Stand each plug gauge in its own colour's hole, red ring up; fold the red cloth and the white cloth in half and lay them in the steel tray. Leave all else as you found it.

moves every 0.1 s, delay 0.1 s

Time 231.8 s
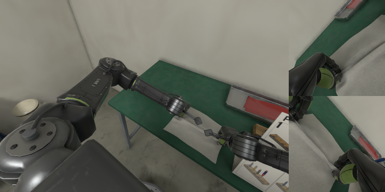C547 R592647308507600498548498588000t516540624i521554625m504554625r488549622l472550610e618560235 L552646347499600509433506426003t515461623i521443626m504443625r487448621l473446610e467571344

Lt500497499i500505498m500501499
Lt500493498i500507497m500502499
Lm500502499
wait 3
R500497499 L498499497
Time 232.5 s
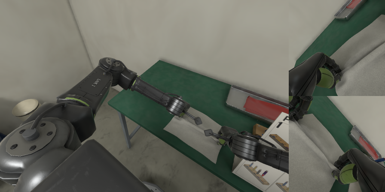C547 R592647308507600498548498588000t516540624i521554625m504554625r488549622l472550610e618560234 L552646347499600509433506426000t516458622i521444625m504444624r487449621l473447610e467571344

R501493500 L497495497
R501488501 L498489497t500497499m500501500
R500484501t500506498 L499483498499500501500
R501482501 L498482497
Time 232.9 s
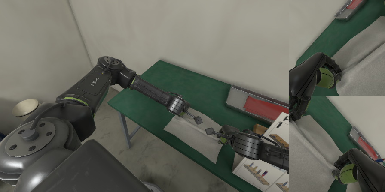C547 R592644308507600498548498588000t516540624i521554625m504554625r488549622l472550610e618559234 L551643346498600508433505426000t516459622i521445625m504445624r487449621l473447610e466570344

R502482501 L498482498
R501483502 L499482498499500501500i499505499
R501484502 L499483498
R501487501 L499486499r500501500l500501500
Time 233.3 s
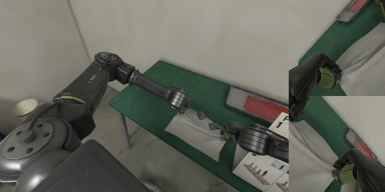C547 R593637309507600498548498588000t516540624i521554625m504554625r488549622l472550610e618555233 L551636345497600507433503426000t516459623i521445625m504445624r487449621l473447610e465565345

R500490500 L499490498m500501500e500491501
Re499495501 L499494498i500505498e502494500
R500498499
hold
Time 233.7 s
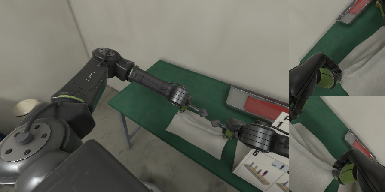C547 R593633309507600498548498588000t516540624i521554625m504554625r488549622l472550610e618552232 L550632345497600507433503426000t515459623i521446625m504445625r487450621l472448610e464562345

hold
hold
R499499499501500500500
hold
hold
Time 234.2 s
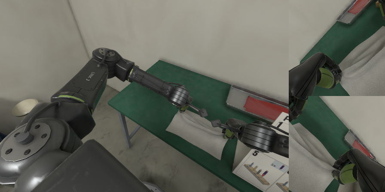C547 R593633309507600499548498588000t516540624i521554625m504554625r488549622l472550610e618551232 L550632345497600507433503426000t515459623i521446625m504445625r487450621l472448610e464562345

hold
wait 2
R502483502 L501484502
R505466505 L504469504
R507461507501500499500e499477495 L506463507
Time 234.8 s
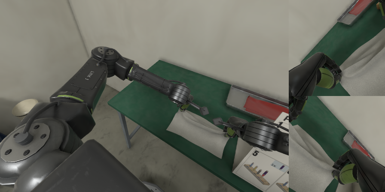C547 R594629310507600499548497588000t516540624i521554625m504554625r488548622l472550610e618550231 L551627346497600507433503426000t515459623i521446625m504445625r487450621l472448610e464561345

R509463509501501499500e498479497 L508465510501500499500
R512464514502501500500e498483497 L510466513501500498500
R515466517503501500500e497486499 L513467515501500497500
R518467520504502500500e497488500 L515468518501500496500
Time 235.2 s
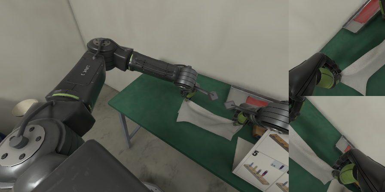C547 R599613316507600502549495587000t516540624i521554625m504554625r488548622l472550610e618541229 L555613351499600507433505426000t515459623i521446625m504445625r487450621l472448610e464553345

R519467522504503500500e496490503 L517467521502500496500
R520468523505503499500e495492506 L518468523502499496500
R520470523505502499500e495494507 L518470522502499495500
R517476518504501500500e496496506 L514476517502500496500
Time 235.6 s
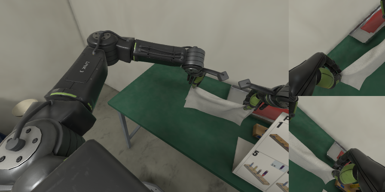C547 R607599326508599508552489585000t516540624i521554625m504554625r488548622l472550610e616536230 L563599361505599510434510426000t515459623i521446625m504446625r487450621l472448610e467548344

R511484512503501500500 L509484511501500497500
R504491506 L504491505
hold
hold
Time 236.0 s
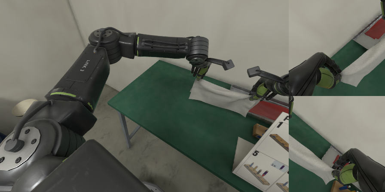C547 R612593331508599511553487584000t516540624i521554625m504554625r488548622l472550610e615534232 L567593365508599511434513426000t515459623i521446625m504446625r487450621l472448610e469546344

R500499498
hold
hold
hold
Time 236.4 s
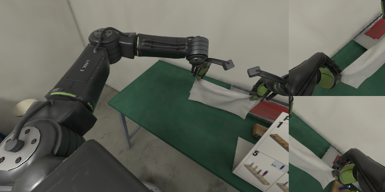C547 R612593331508599511553486584000t516540624i521554625m504554625r488548622l472550610e615534231 L567593365508599511434514426000t515459623i521446625m504446625r487450621l472448610e469546344

hold
B501499500
R499499499 B505495500
B511488500
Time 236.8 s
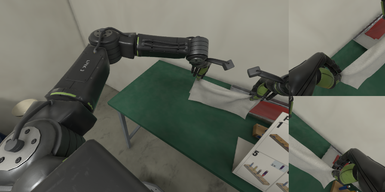C547 R612593331508599511553486584000t516540624i521554625m504554625r488548622l472550610e615534231 L567593365508599511434514426000t515459623i521446625m504446625r487450621l472448610e469546344

B518480500
B524473500
B530467500
B535462501
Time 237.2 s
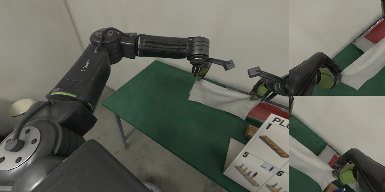C547 R613593331508599511553486584000t516540624i521554625m504554625r488548622l472550610e614535231 L568593366509599511434514426000t515459623i521446625m504446625r487450621l472448610e469546343

B539457501
B542454500
B544452500
B544451501
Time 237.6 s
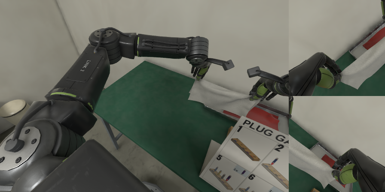C547 R612593331508599511553486584000t516540624i521554625m504554625r488548622l472550610e612535231 L567593366508599511434514426000t515459623i521446625m504446625r487450621l472448610e466546343

B544451501
B543452500
B541455500
B537459500
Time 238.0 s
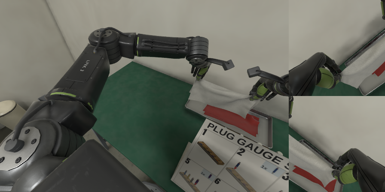C547 R612593331508599511553486584000t516540624i521554625m504554625r488548622l472550610e611534231 L567593365508599511434514426000t515459623i521446625m504446625r487450621l472448610e465546343

B533464501
B528469501
B522476500
B516483500
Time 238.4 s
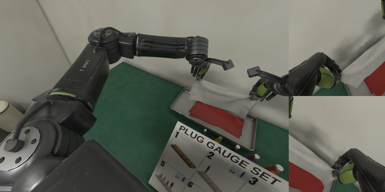C547 R611593331508599511553486584000t516540624i521554625m504554625r488548622l472550610e612534231 L566593365508599511434513426000t515459623i521446625m504446625r487450621l472448610e466546343

B509490500
hold
hold
hold
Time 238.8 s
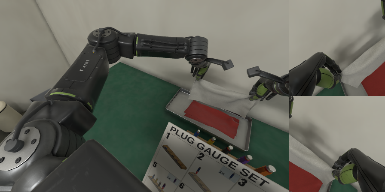C547 R611593331508599511553486584000t516540624i521554625m504554625r488548622l472550610e614534231 L566593365508599511434514426000t515459623i521446625m504446625r487450621l472448610e467546344

hold
hold
hold
hold
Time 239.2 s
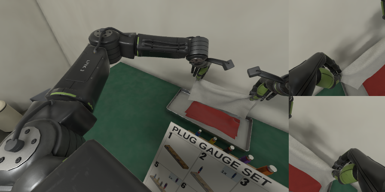C547 R612593331508599511553486584000t516540624i521554625m504554625r488548622l472550610e615534232 L567593365508599511434514426000t515459623i521446625m504446625r487450621l472448610e469546344

hold
hold
hold
hold
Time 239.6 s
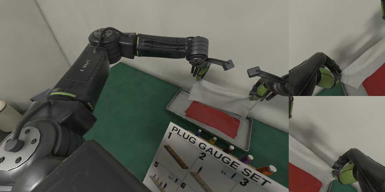C547 R612593331508599511553486584000t516540624i521554625m504554625r488548622l472550610e615534232 L567593365508599511434514426000t515459623i521446625m504446625r487450621l472448610e469546344

hold
hold
hold
hold
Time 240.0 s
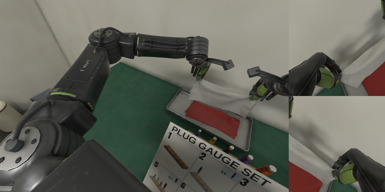C547 R612593331508599511553486584000t516540624i521554625m504554625r488548622l472550610e615534231 L567593365508599511434514426000t515459623i521446625m504446625r487450621l472448610e469546344

hold
hold
hold
hold
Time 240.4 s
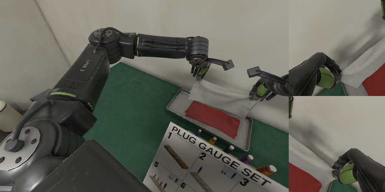C547 R612593331508599511553486584000t516540624i521554625m504554625r488548622l472550610e615534232 L567593365508599511434514426000t515459623i521446625m504446625r487450621l472448610e469546344

hold
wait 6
R503502502 L503502502
R508506507 L508505506
R514510512 L514509512
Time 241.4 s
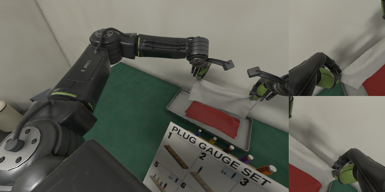C547 R612593332508599511553486584000t516540624i521554625m504554625r488548622l472550610e615535232 L568593366508599511434514426000t515459623i521446625m504446625r487450621l472448610e470547344

R518513516 L519512516
R520514518 L521513517
R519514517 L519513516
R516514513 L515513512
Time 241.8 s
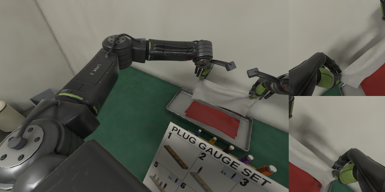C547 R621600340508599511553487584000t516540624i521554625m504554625r488548622l472550610e614540237 L576599374508599510434513426000t515459623i521446625m504446625r487450621l472448610e478550342

R512515510e494511513 L511514508
R506515506500500500500 L505516502
R502516502 L499517498500500500500e505508499
R499517499500500500500 L496518495499500501500e502505499
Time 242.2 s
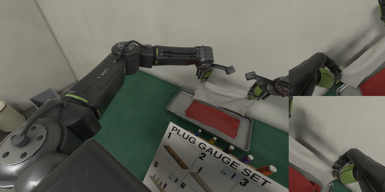C547 R626608344508599510553487584000t516540624i521554625m504554625r488548622l472550610e612545242 L581607377508599510434513426000t515459623i521446625m504446625r487450621l472448610e484555341

R498517497499500501500 L496518494
R497519495 L497519495499500501500
R497516496499500500500 L498516498
R498510496 L499510498
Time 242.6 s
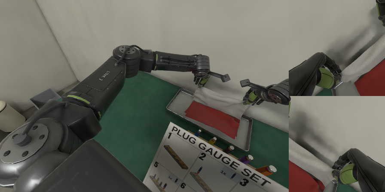C547 R625616343507599509553489584000t516540624i521554625m504554625r488548622l472550610e612549243 L580616375506599509434511426000t515459623i521446625m504446625r487450621l472448610e484558341

hold
hold
R499498499
hold
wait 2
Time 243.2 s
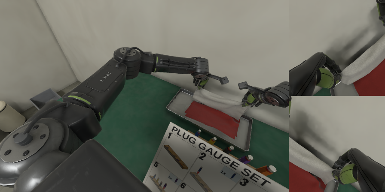C547 R625618342507599508553489584000t516540624i521554625m504554625r488548622l472550610e612551243 L580617375506599509434511426000t515459623i521446625m504446625r487450621l472448610e484560341

hold
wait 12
R500489500 L500487501
R500480501501500500500 L502475503
R500476501 L502470503
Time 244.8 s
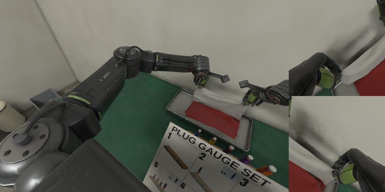C547 R625615343507599509553489584000t516540624i521554625m504554625r488548622l472550610e612550243 L580614376507599509434511426000t515459623i521446625m504446625r487450621l472448610e484559340

R500479500 L501473502501500500500
R500483500 L500479501
R498490498 L498488498
R497498496 L495498494
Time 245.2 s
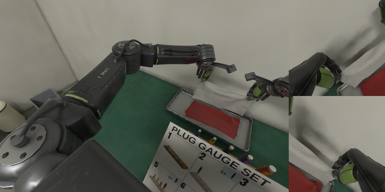C547 R626607343507599509553489584000t516540624i521554625m504554625r488548622l472550610e612547242 L581604377507599509434511426000t515459623i521446625m504446625r487450621l472448610e485554340

R495505494 L492506491499500500500
R494508492499500500500e500500499 L491511488e494502503
R494508492 L491511488
R495507493499500501500 L491510488499500501500
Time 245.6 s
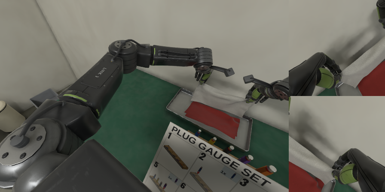C547 R624610341507599508553489584000t516540624i521554625m504554625r488548622l472550610e613546241 L578607373506599509434511426000t515459623i521446625m504446625r487450621l472448610e482554341

R495508493 L491511488
R495507493 L491511489499500501500
R495507494499500501500 L492510490
R497504496 L495506493499500500500
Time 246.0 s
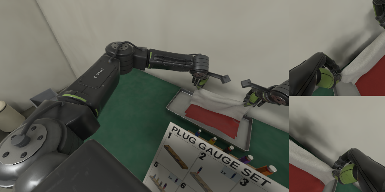C547 R622613338506600507553491584000t516540624i521554625m504554625r488548622l472550610e614547240 L574612368505600507434509426000t515459623i521446625m504446625r487450621l472448610e479556342

hold
hold
hold
hold
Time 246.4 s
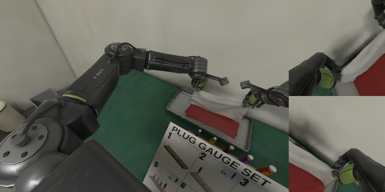C547 R621614338505600507553492584000t516540624i521554625m504554625r488548622l472550610e614547239 L573614367505600507434508425000t515459623i521446625m504446625r487450621l472448610e478557343

hold
hold
hold
R501491502501500499500 L503487504501500500500
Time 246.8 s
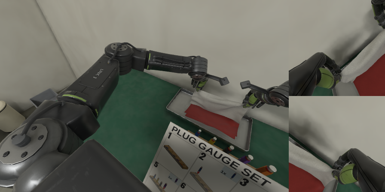C547 R622614338505600507553492584000t516540624i521554625m504554625r488548622l472550610e614547240 L574613367505600507434508425000t515459623i521446625m504446625r487450621l472448610e478557343

R504484505502500498500 L507476510502500499500
R505482506502500498500 L509473512502500498500
R505485507502500499500 L510477513502500498500e511490496
R506491509502500499500e494498510 L513485516
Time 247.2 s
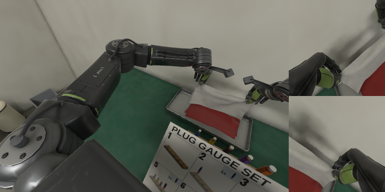C547 R624608341507599509553489584000t516540624i521554625m504554625r488548622l472550610e613546240 L577604372507599509434511426000t515459623i521446625m504446625r487450621l472448610e480554342

R508498510e493501512 L514495519502500499500
R508501510501500499500e494506512 L514501519
R506507508 L511507516
R503507504 L506509507
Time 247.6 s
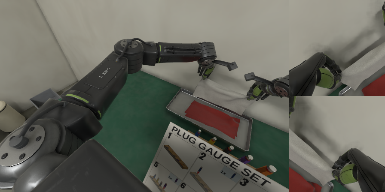C547 R627609345508599510553487584000t516540624i521554625m504554625r488548622l472550610e611546243 L583603380508599511434513426000t515459623i521446625m504446625r487450621l472448610e487553339

R499509499 L500510499
R495507495 L494507493
R494503493 L490504488
R494500492 L488501485
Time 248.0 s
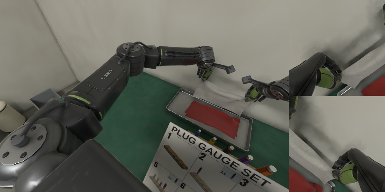C547 R627612345508599511553487584000t516540624i521554625m504554625r488548622l472550610e611549244 L583607380508599511434514426000t515459623i521446625m504446625r487450621l472448610e488555339

R494500491 L487500484499500501500
R494500491499500501500 L488501484
R493501491 L489502485499500501500
R493502491498500501500 L489505486498500501500
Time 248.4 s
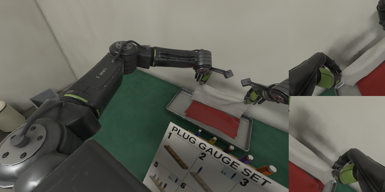C547 R625613342508599510553487584000t516540624i521554625m504554625r488548622l472550610e613548242 L579608374508599510434513426000t515459623i521446625m504446625r487450621l472448610e482555341

R493503491498500501500 L489507486498500501500
R493503491498500501500 L489508486498500501500
R494504491498500501500 L490508487498500502500
R496502494499500501500 L494504492
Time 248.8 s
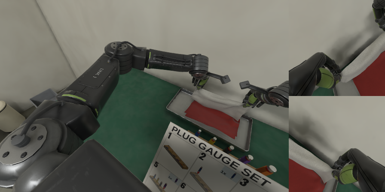C547 R622615338506600507553491584000t516540624i521554625m504554625r488548622l472550610e614548240 L574612367506600507434509426000t515459623i521446625m504446625r487450621l472448610e478556343

hold
L499499499
hold
hold
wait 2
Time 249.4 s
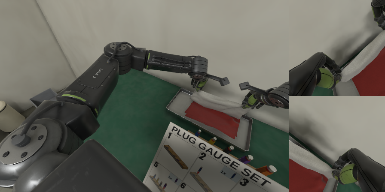C547 R621615337505600507553492584000t516540624i521554625m504554625r488548622l472550610e614548239 L573613366505600507434508425000t515459623i521446625m504446625r487450621l472448610e477556343

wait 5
L500499500
R500498500 L505498506
R501498501501500499500 L509498512501500499500
R501499501 L511498515e514501496
R500499500 L512498515501500499500e516501496
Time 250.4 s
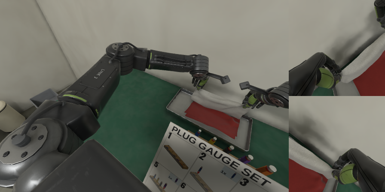C547 R622615338506600507553491584000t516540624i521554625m504554625r488548622l472550610e614548239 L575612369505600507434509425000t515459623i521446625m504446625r487450621l472448610e479557342

R500499500501500500500 L509499512e513503497
R498502499 L505503506e510504497
R496505496500500500500 L499507499500500500500
R495508493499500501500 L494511492
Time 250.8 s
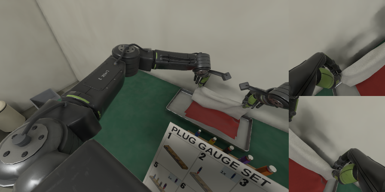C547 R622616338506599508553490584000t516540624i521554625m504554625r488548622l472550610e614548239 L579613375506600508434510426000t515459623i521446625m504446625r487450621l472448610e484557341

R495511492498500501500e500503500 L491514489499500501500
R493512491498500501500e500503500 L490515487498500502500
R491513490498500502500e500503501 L489515487497500502500
R492514488497500502500e501505499 L489516486497500502500
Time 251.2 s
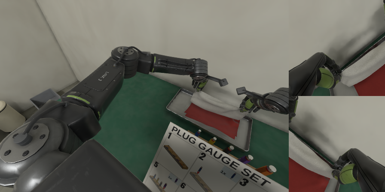C547 R619621335505600506553493584000t516540624i521554625m504554625r488548622l472550610e614549239 L576619371504600506434507425000t515459623i521446625m504446625r487450621l472448610e482559341

R491514488497500502500 L489516485497500502500
R491516488496500503500 L489517485496500503500
R491516488496500503500 L489516487496500503500
R491516488497500502500 L490517487496500503500
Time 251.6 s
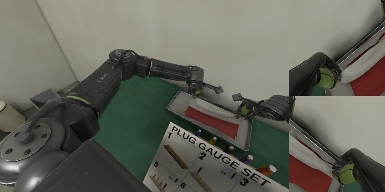C547 R616627331502600502554498584000t516540624i521554625m504554625r488548622l472550610e615552238 L572626366501600502434502425000t515459623i521446625m504446625r487450621l472448610e479562342

R491516488497500502500 L490516487497500502500
R491515488496500503500 L490515487497500502500
R491514489497500503500 L490515488497500503500
R492513490497500502500 L492513489497500502500
